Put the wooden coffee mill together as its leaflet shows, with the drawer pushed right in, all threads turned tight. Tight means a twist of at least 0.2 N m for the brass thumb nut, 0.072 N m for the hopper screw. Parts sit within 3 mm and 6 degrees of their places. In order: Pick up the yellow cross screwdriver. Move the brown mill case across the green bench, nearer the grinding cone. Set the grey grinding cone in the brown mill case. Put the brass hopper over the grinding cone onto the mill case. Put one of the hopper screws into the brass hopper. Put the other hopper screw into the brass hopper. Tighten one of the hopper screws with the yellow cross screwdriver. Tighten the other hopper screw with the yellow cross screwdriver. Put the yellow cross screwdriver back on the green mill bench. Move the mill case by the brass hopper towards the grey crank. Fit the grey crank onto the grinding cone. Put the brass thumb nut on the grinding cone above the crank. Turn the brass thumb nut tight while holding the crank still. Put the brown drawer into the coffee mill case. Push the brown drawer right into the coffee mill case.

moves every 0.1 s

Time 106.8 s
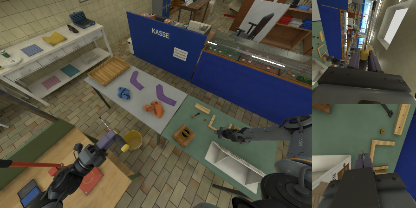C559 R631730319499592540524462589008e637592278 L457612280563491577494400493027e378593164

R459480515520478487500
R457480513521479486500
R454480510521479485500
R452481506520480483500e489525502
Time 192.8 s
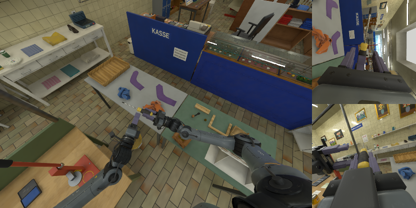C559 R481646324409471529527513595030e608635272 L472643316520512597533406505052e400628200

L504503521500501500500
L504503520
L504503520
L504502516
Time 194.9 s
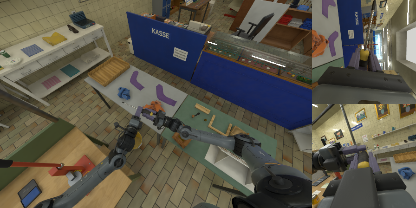C559 R481646324409471529527513595030e608635272 L475644328521512597532406504027e405629209

hold
hold
R500500500
hold
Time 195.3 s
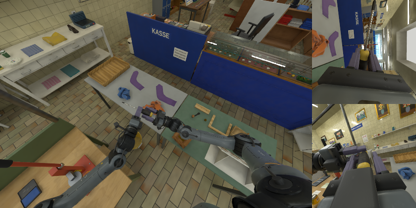C559 R481646324409471529527512596052e608634272 L475644328521512597533406504027e405629209

hold
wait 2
R513504496
R526509491
R535513488
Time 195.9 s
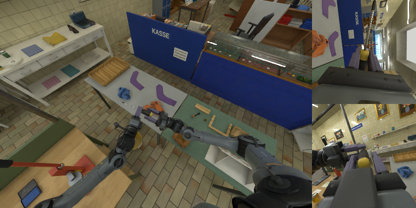C559 R487648322409471530527512595052e613633270 L475644328521512597533406504027e405629209

R538514488500499499538
R538521490503495491500
R536528493506490483500
R535534495507486477500
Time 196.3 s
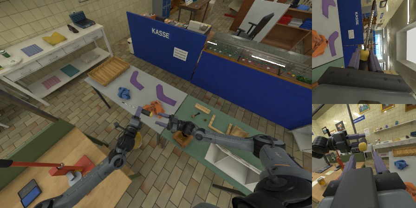C559 R503657318404483521521505598062e625623269 L475644328521512597533406504027e405629209

R535538496508484474500
R537540497509484472500
R538540497509484471500
R539540497509484471500
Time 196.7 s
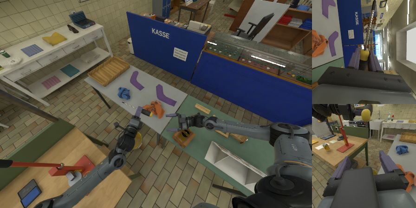C559 R520675316403523498495488599090e632606277 L475644328521512597533406504027e405629209

R540540498509483472500
R542540498509483471500
R542539498509484471500
R543539499509484471500
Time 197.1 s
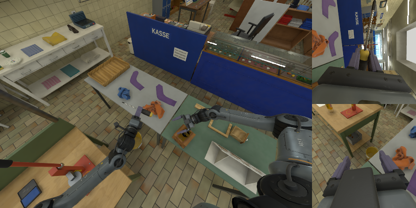C559 R538692315423562483465483592090e631598283 L475644328521512597533406504027e405629209

R542538499508484471500
R541535500508484472500
R538533500508485474500e486502514
R532527501507487478500
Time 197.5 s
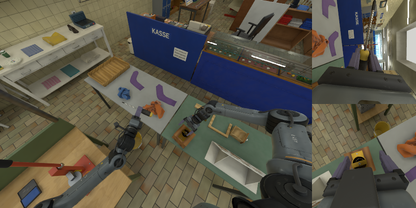C559 R557708315460589479439491579090e626599288 L475644328521512597533406504027e405629209

R525521501505490483500
R518515501504493487500
R511510501503495491500
R505504500
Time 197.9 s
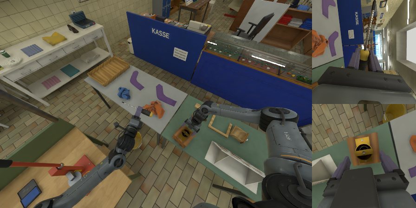C559 R566714316481596481429500571090e622600291 L475644328521512597533406504027e405629209

R501501500
hold
hold
hold
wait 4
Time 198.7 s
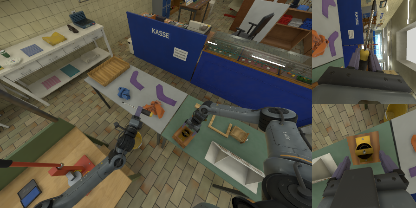C559 R566715316481596481429500571090e622600291 L475644328521512597533406504027e405629209

R499513499
R497525498
R497528496
R498525497501501499500
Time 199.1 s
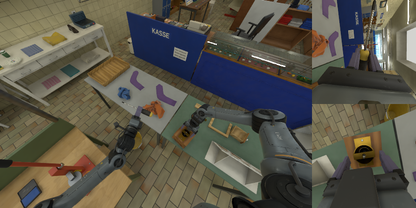C559 R565725315482596481429500571090e618605291 L475644328521512597533406504027e405629209

R499520498
R498516499
R499513500
R499510499
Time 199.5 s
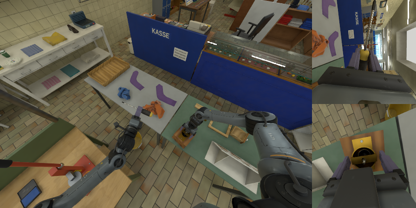C559 R564732314482597482430500571090e615610291 L475644328521512597533406504027e405629209

R500505499
hold
hold
R499500500500500500460
R499500500500500500460
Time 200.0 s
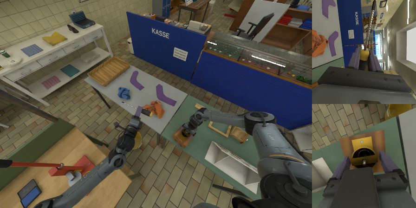C559 R564732314482597482430500571090e614611291 L475644328521512597533406504027e405629209

R500500500500500500460
hold
R500500501500500500460
R500500501500500500490
R500500501500500500490
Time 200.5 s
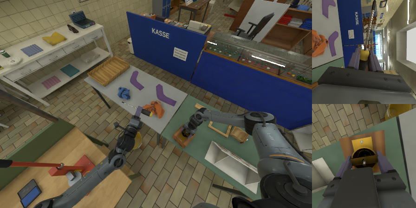C559 R564732314482597482430500571074e614611291 L475644328521512597533406504027e405629209

R500500501500500500490
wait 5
R500490501
R500481501
R502477507
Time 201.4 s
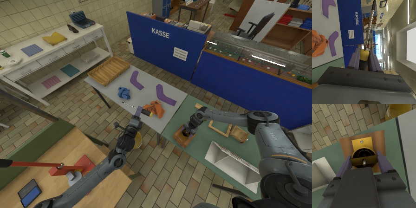C559 R564728314482597482430501571074e616609291 L475644328521512597533406504027e405629209

R507476515
R516484528
R523494542501501500500
R526499547501502500500
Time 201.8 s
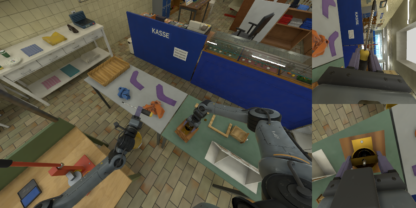C559 R571724325482597482430500572074e615606293 L475644328521512597533406504027e405629209

R525498545
R521498539
R517498532501501499500
R512498522
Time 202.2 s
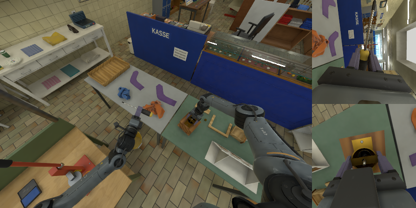C559 R580725343481597483431500573074e604609299 L475644328521512597533406504027e405629209

R509497515
R504497508
hold
hold
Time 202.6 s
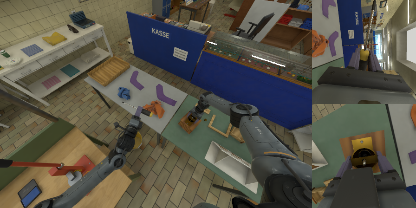C559 R581725345482597483431500573074e600610300 L475644328521512597533406504027e405629209

R502496502
hold
hold
hold
hold
hold
R501496502
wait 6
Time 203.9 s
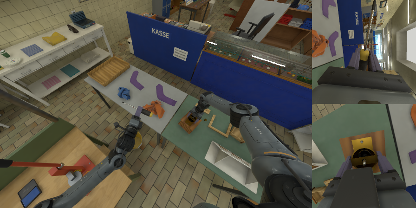C559 R582725346482597483431500573074e599610300 L475644328521512597533406504027e405629209

R501505502499500501500
R501513502
R499513500
R501508501500500499500
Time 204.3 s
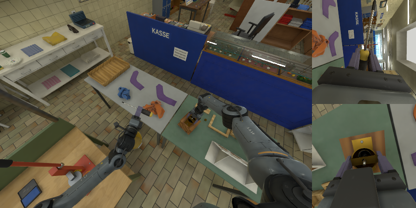C559 R581730345481596482431500573074e592614301 L475644328521512597533406505027e405629209

R503505503e481508500
R501503503e484506500
Re494502500
Re499501500
